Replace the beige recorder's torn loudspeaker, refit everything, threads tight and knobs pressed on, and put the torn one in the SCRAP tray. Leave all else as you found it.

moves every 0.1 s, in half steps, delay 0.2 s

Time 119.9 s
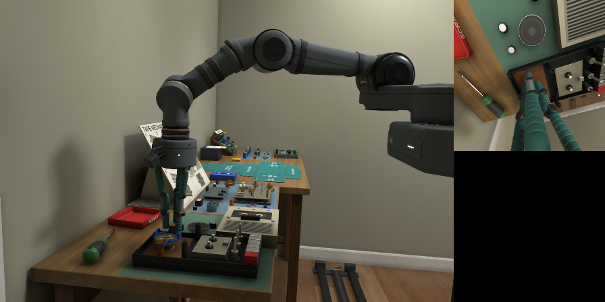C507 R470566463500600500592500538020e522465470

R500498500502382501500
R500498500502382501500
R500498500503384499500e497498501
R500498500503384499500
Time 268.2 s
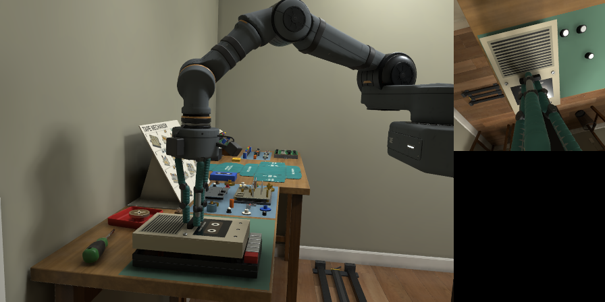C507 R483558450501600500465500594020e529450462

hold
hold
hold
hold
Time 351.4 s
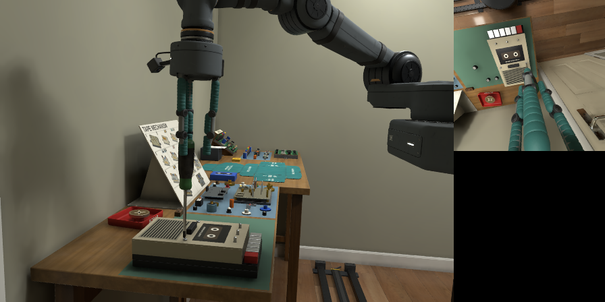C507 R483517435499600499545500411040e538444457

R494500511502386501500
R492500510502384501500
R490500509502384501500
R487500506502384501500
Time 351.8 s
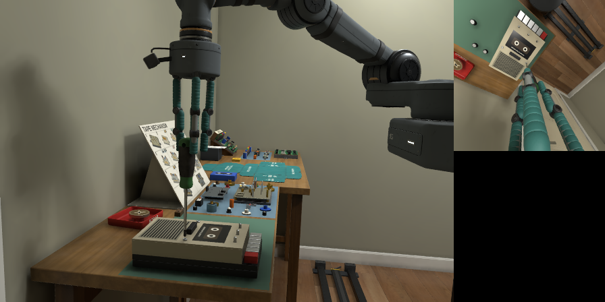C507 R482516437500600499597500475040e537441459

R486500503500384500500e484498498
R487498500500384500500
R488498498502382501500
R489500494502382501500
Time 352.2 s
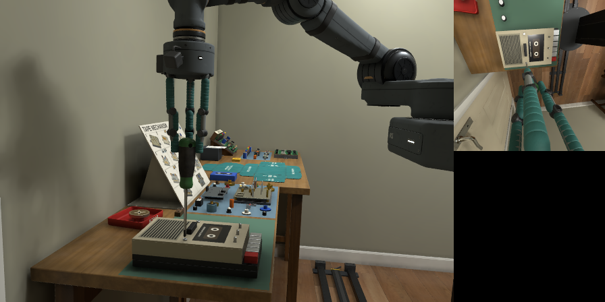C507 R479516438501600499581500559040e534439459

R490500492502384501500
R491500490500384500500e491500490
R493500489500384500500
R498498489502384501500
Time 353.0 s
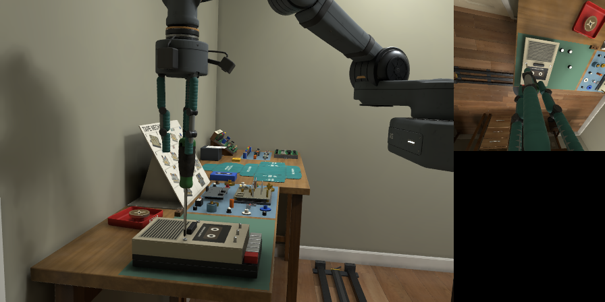C507 R476516434500600501425499567040e531435454

R509500493502384501500
R511500493502384501500
R512498496502392501500
R507498498501434498500
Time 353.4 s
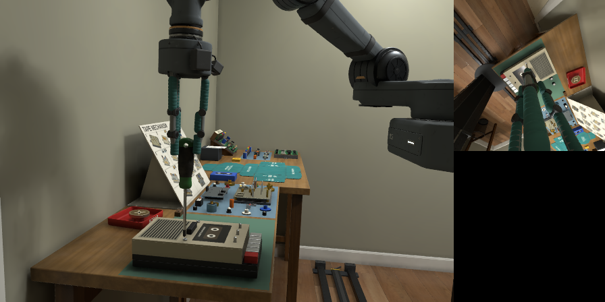C507 R478517432499600501401499484040e532433453

R502500501501476498500
hold
hold
R503500499
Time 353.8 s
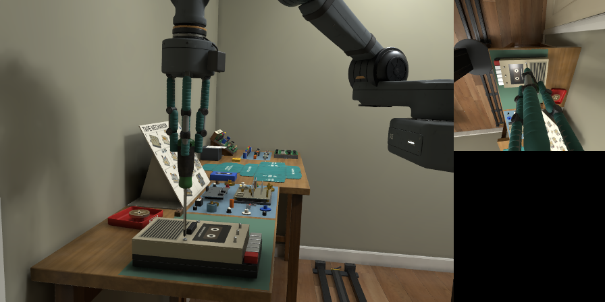C507 R479516432499600501416500445040e533430453

R503502499
R502510501
R500514500500506500500
R496510500499544502500e499514502
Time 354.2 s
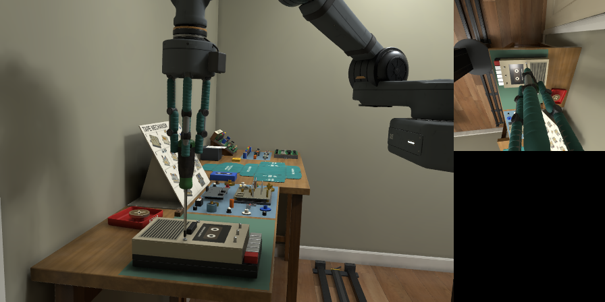C507 R480518432499600501416500445040e533431453

R490506503497584501500e492520504
R489506507498602499500
R489506507498606499500
R491506507500606500500
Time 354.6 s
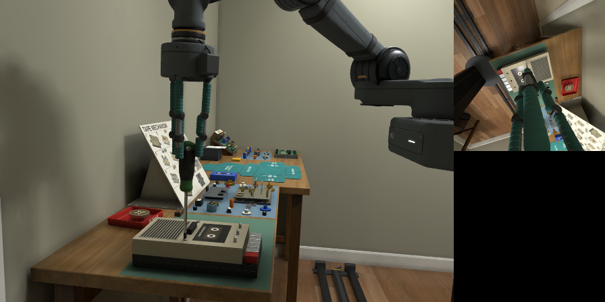C507 R479518432499600502401500484040e533433453

R495506509500606500500
R496506511497606501500
R497506514497606501500e501516513
R500506513498606499500e500516511
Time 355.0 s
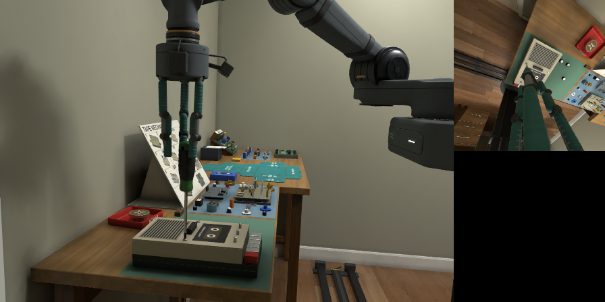C507 R477518434501600502420499560040e531435453

R502506511500606500500e503514510
R505506510500606500500
R507506511498606499500
R507506509498606499500
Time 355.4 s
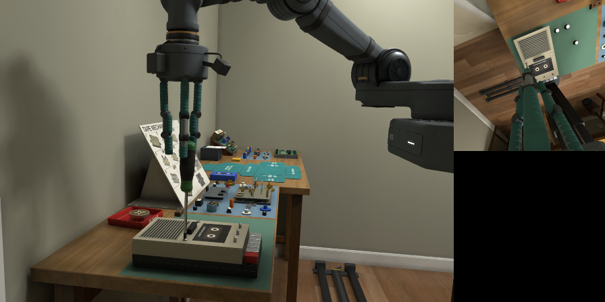C507 R477518436501600501487499599040e531437455

R508506507499598497500
R506506502501560498500
R504506501500522500500
hold
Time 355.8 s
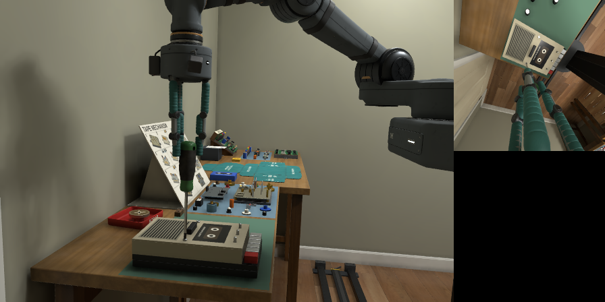C507 R478518438501600499556500583040e533438458

R500506500
R500506500501508498500
R504506500501544498500
R510506502500584500500e511512504
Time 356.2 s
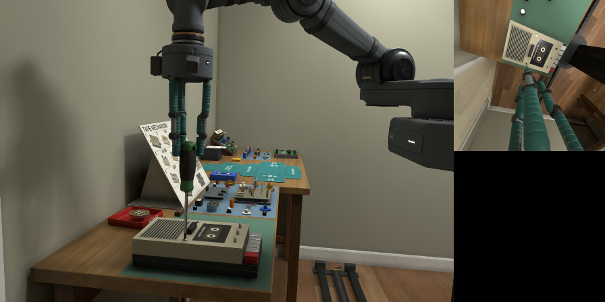C507 R479518438501600499560500580040e533438458

R513506500498602499500e514516507
R511506500498598499500
R507504498499562497500
R503504499501524498500
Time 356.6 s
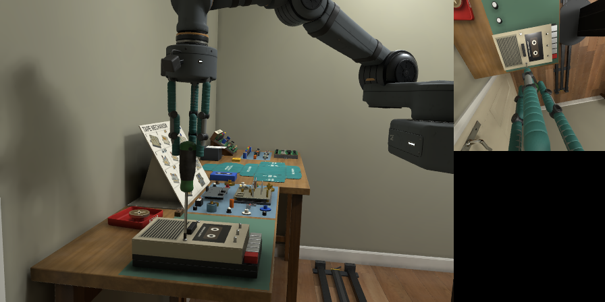C507 R481518438500600499595501531040e535440459

hold
hold
R505504498499550497500
R508504495499590497500
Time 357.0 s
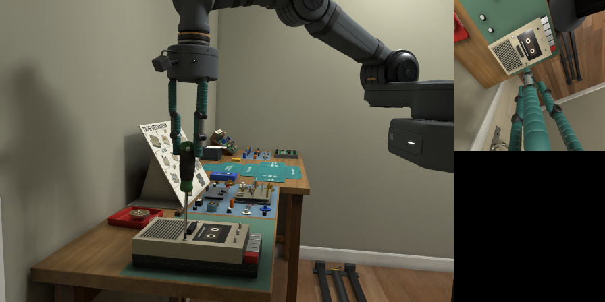C507 R481518438500600499599500514040e536440459

R507504494498568499500
hold
hold
R500504500
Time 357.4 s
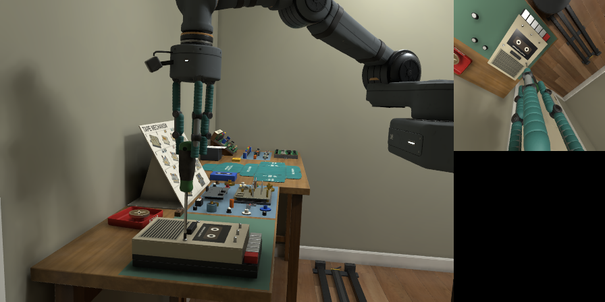C507 R482518437499600499596501471040e538441459

R500504500501502498500
R500504500501492498500
R499502502501482498500e497506501
R499492502501484498500
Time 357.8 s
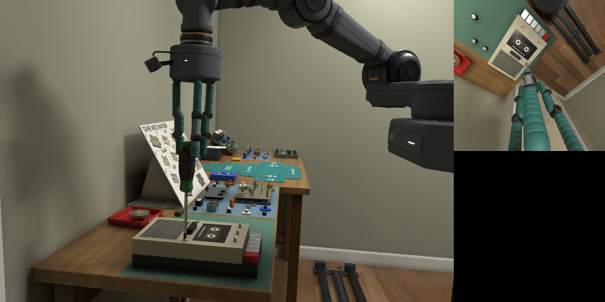C507 R482518437499600499596500472040e538441459

R501478503
R499464502500494500500
R496458505499484502500
R483468517501454503500
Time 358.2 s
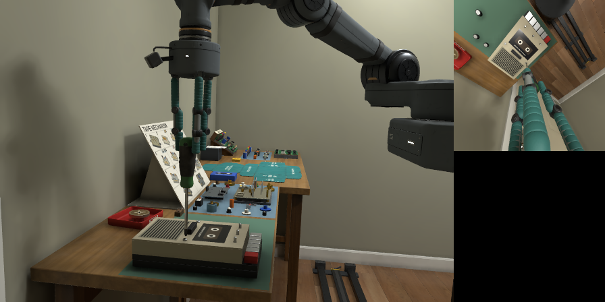C507 R482515438500600499598500480040e537440459

R471484528505422504500
R464496534507408505500
R463498536507404505500
R463498536507402505500e483502511
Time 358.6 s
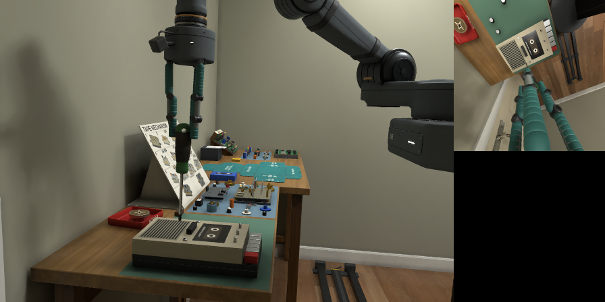C507 R478509442498600500597502523040e535436460

R463498536507402505500e487502512
R463500536509402505500e483504511
R463500536511402504500
R465500536512402502500
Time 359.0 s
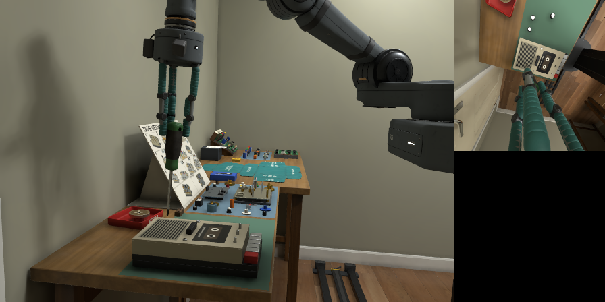C507 R470509450495600502556502583040e531435462

R465500536512404502500
R463498536512404502500
R464498534515402501500
R464500534515402499500
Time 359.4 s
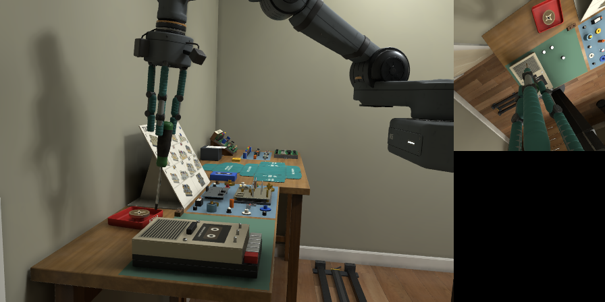C507 R462509458490599504485495599040e528435464

R464500534517404500500e476516506
R463500536517404500500
R465498538518404498500
R465498536518404498500
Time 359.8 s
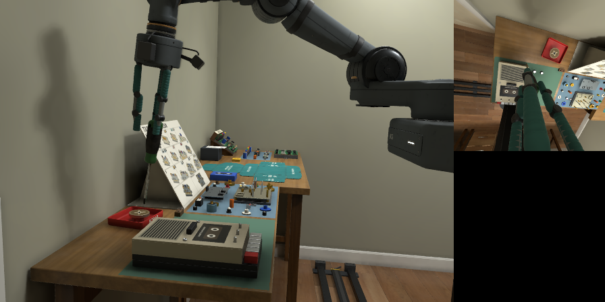C507 R454509465487599506423486562040e523437466

R464502534520404499500
R462506535522404498500
R461518537520408497500
R464560529516434497500
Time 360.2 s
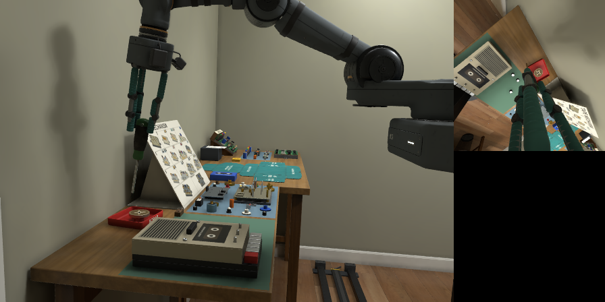C507 R446510474483598508402484492040e518439467

R468596522509464499500e474566512
R476596514504486501500
R481576510
R490550505
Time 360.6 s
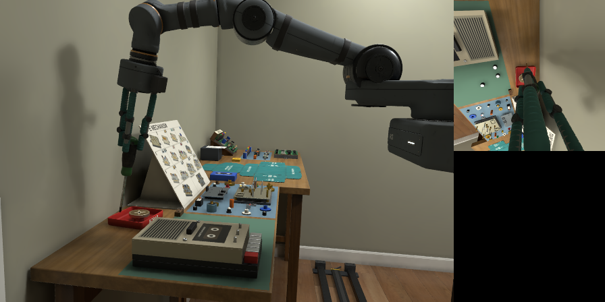C507 R438527480482598510414489451040e511452469

R494532500
R497518490
R498514476
R500516449
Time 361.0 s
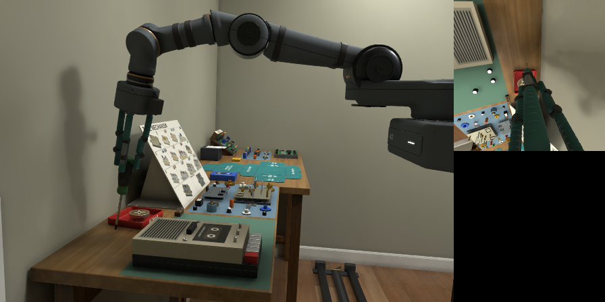C507 R437535481481598510414488451040e509457470

R501526422
R497540409
R492552412e487540448
R489566419496500499500
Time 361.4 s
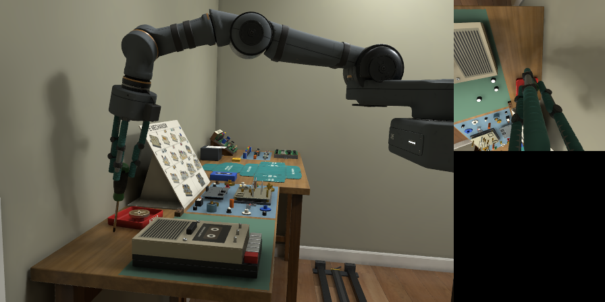C507 R437538468480597511414488451040e509458464

R491570426496498500500
R490572435496500505500
R487576442497500508500
R486580452497498508500
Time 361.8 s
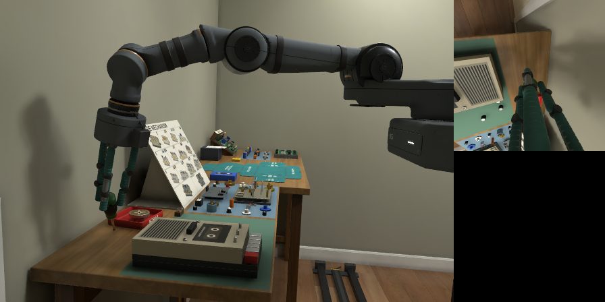C507 R434554450480597510414487451040e506470450

R483576464497498509500
R481560476498500510500
R482540485497500508500
R488520491498500506500
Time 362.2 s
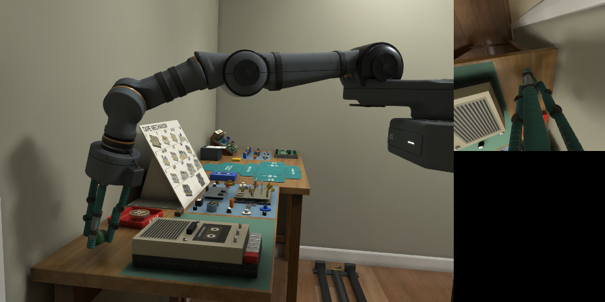C507 R431569442475596510415483450040e505480445

hold
R500500500
R501500503498498499500
hold
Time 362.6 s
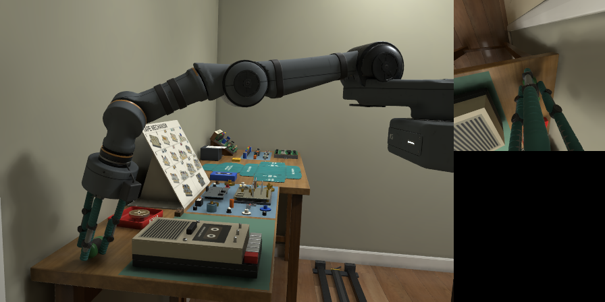C507 R429573440471595510415480451039e506485443

hold
R500504500496506499500e501512503
R500508500494510500500
R500508500496508500500
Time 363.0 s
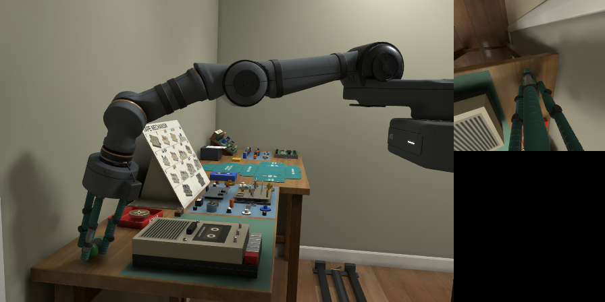C507 R429573440472595509416480451039e505485444

hold
hold
R500500500498502499510
hold
R500500500500500500500
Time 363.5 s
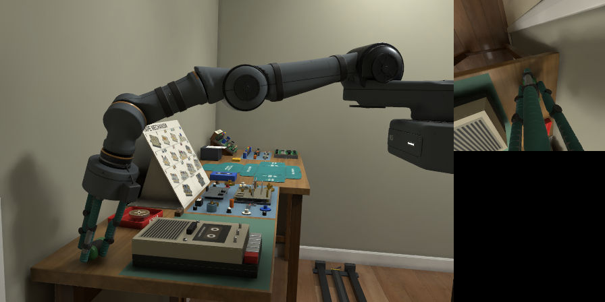C507 R429574440472596508413479455039e506487444

R500500500
hold
hold
R505482498
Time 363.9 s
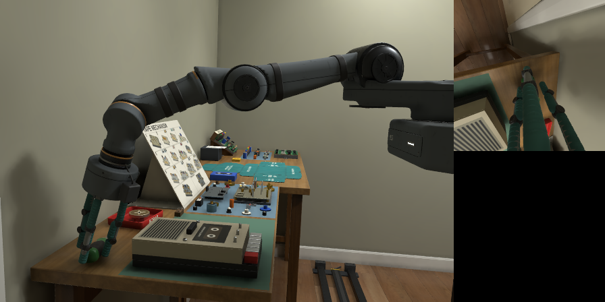C507 R429574440472596508413479455050e506487444

R513462499498502499500
R526436503496508499500
R538420514492520497483
R553436541485546494500
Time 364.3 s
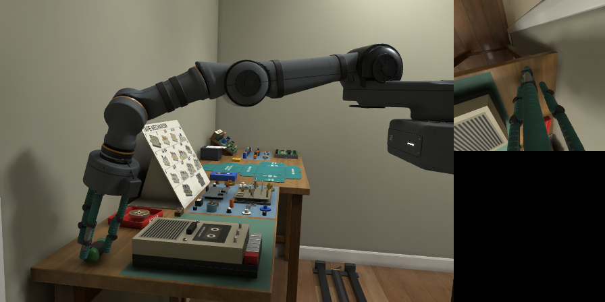C507 R430570440472596508413478456050e507483445

R564466568477572492500e532464565
R565486584474586488500e531486573
R564496587477590487500
R564500585480590486500
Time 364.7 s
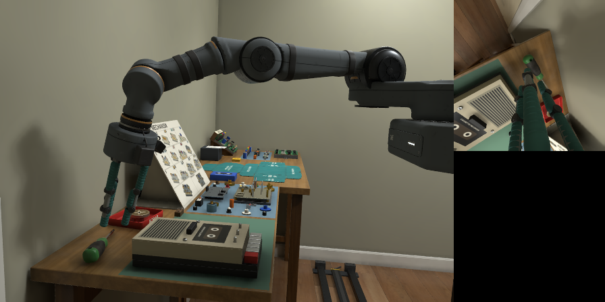C507 R441557448477597507403478489036e514471456

R565500584481590487500
R563498585486590486500
R563504585488588485500
R553530571492576486500
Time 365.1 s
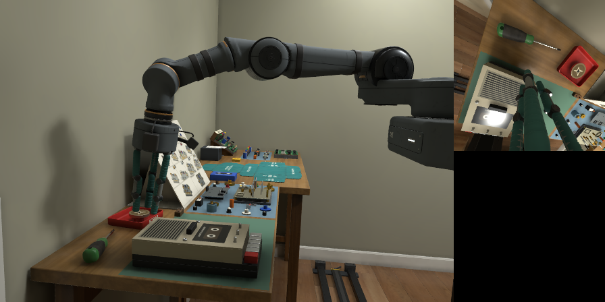C507 R455556467489599503418489556033e521469470

R540558553495558490500e510540538
R521560529498532495500
R505546508
R498522499500500500500
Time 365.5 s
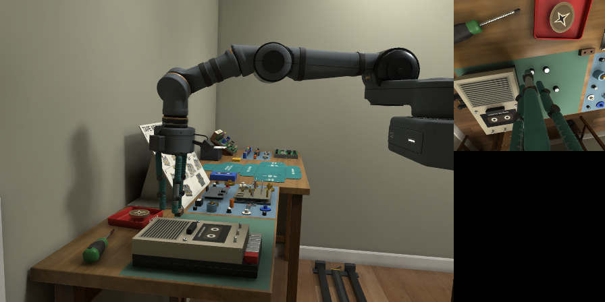C507 R467562482499600500461499592033e524472481

hold
R499500502
hold
hold
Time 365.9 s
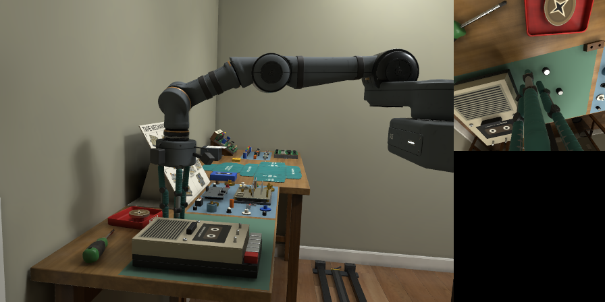C507 R468568483500600500465500594033e524476482

hold
R500516500
R501532503
R499540502
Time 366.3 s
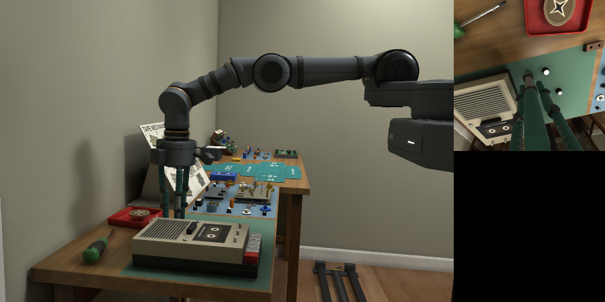C507 R468568483500600500465500594033e524476482

R498536499
R501522498e498522499
hold
hold
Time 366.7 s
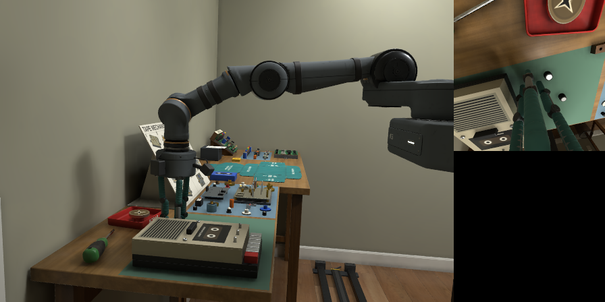C507 R468576483500600500465500594033e523481482

R499496502500500500477
R500502500
hold
hold
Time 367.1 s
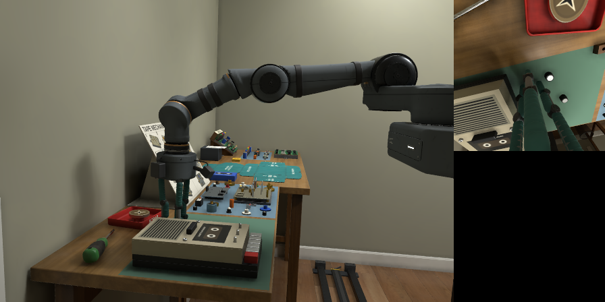C507 R468577483500600500465500594032e523482482

hold
hold
hold
hold
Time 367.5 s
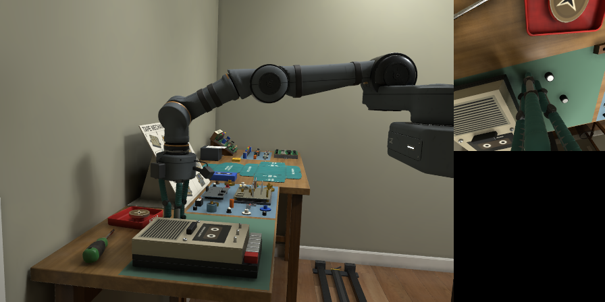C507 R468577483500600500465500594019e523483482

hold
hold
R500480500
R505456498
R527436484
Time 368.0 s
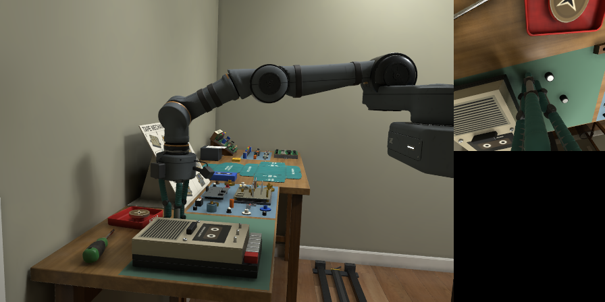C507 R468577483500600500465500594018e523483482

R552426468
R578438450e573442480
R595458439e584454473
R601470435
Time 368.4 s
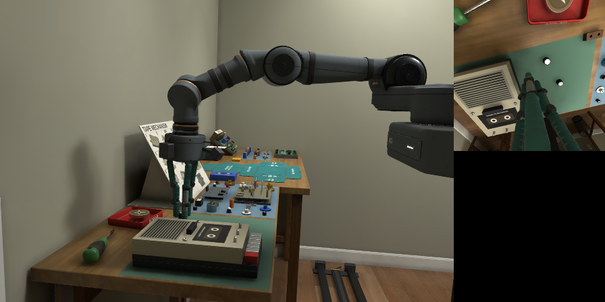C507 R475562478499600500465499594018e530472481

R603472435
R601472435e574440461
R593476438e558426464
R565498458e532446476
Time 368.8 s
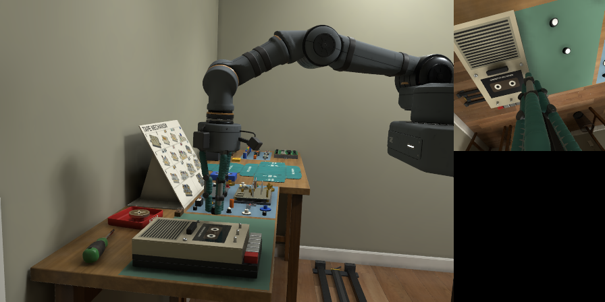C507 R497555464499600500465499594018e550461474

R533520480e509484488
R511520493e497498497
hold
hold
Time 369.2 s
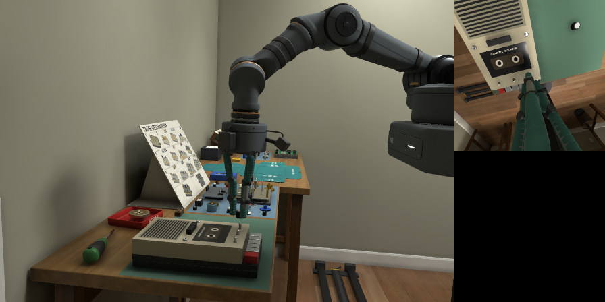C507 R509556456500600500465500594018e558451468

hold
hold
hold
hold
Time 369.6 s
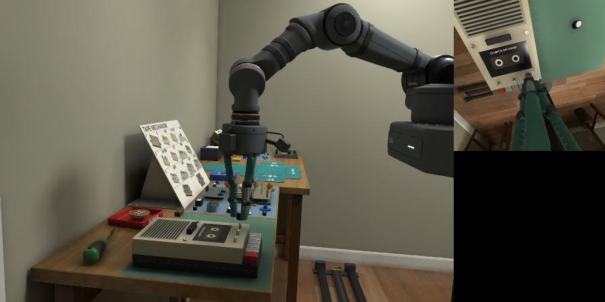C507 R509556456500600500465500594018e557451468

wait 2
R499508502
R499514504
R497516501e491500501
R500516500e487498500
